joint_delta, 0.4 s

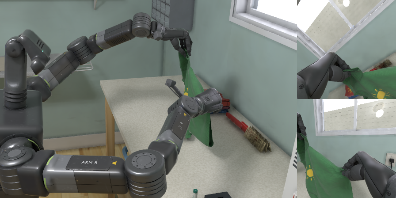R joints 103 29 -86 85 45 -28 89, 677 23 1112, 36 71 -61, 86 0 51, 0, tips 15 40 125, 21 54 126, 4 50 127, -13 47 122, -28 49 109. L joints 123 40 -84 79 59 -67 43, 676 239 1233, 51 5 -86, -86 0 -51, 0, tips 14 -40 125, 22 -51 126, 4 -50 126, -12 -47 122, -28 -48 110. Torso joints 216. Base. Camera 131 -1046 1638, 27 88 -40, 96 -28 3

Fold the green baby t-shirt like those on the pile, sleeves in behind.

R529471486423541548447500t503521492i499488496m501492496r500500500l500500500 L514466488427490553482501t502480492i498512495m500506497r500500500l500500500 B500500500
